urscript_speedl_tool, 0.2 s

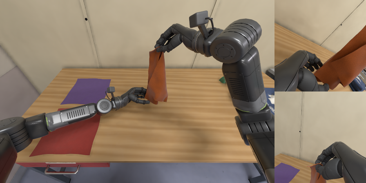R 80 180 420, -62 70 35, -2 -46 89, 0, tips 15 43 123, 21 55 126, 4 54 125, -13 49 122, -27 51 109. L 52 431 415, 98 18 -10, -10 0 -99, 48, tips 14 -15 124, 21 -78 126, 4 -78 125, -13 -79 122, -28 -81 109. Base. Head 0 41. Camera 1397, 0 69 73, 100 0 0

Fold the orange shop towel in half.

speedl(in_tool([0.000, 0.000, 0.000, 0.00, 0.00, 0.00]), a=5) # right
rq_move(255) # right
set_thumb([0.000, 0.000, 0.000]) # right
set_index([0.000, 0.000, 0.000]) # right
set_middle([0.000, 0.000, 0.000]) # right
set_ring([0.000, 0.000, 0.000]) # right
set_little([0.000, 0.000, 0.000]) # right
speedl(in_tool([-0.002, 0.000, -0.006, 0.00, 0.00, 0.00]), a=5) # left
rq_move(145) # left
set_thumb([0.003, -0.029, -0.003]) # left
set_index([0.000, 0.014, -0.003]) # left
set_middle([0.000, 0.005, 0.000]) # left
set_ring([0.000, 0.034, 0.000]) # left
set_little([0.000, 0.031, 0.000]) # left
set_base([0.000, 0.000, 0.00])
set_head([0.00, 0.00])
